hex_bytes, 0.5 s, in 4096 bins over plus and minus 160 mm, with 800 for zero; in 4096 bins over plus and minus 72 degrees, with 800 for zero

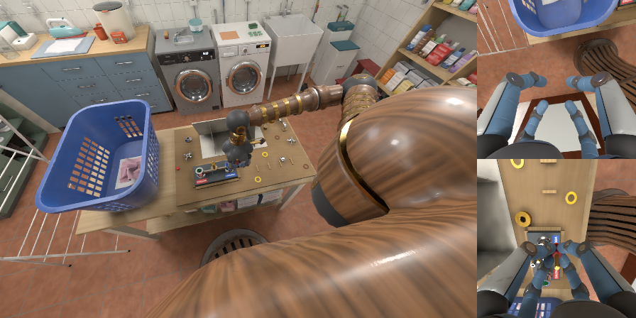R -4 677 396, 0 100 1, -53 1 -85, 12, tips 0 -15 179, 16 0 179, 0 17 180, -17 0 179. L -587 339 17, 0 100 0, 67 0 74, 60, tips 0 40 178, 40 0 178, 0 -40 179, -40 0 178. Base. Head -28 58. Camera 1646, 0 85 53, 100 0 0

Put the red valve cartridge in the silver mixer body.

302C2D7BB800800800FF680080080080080080080080080080080080080C7F5807800800800B16800800800800800800800800800800800800800800800800800
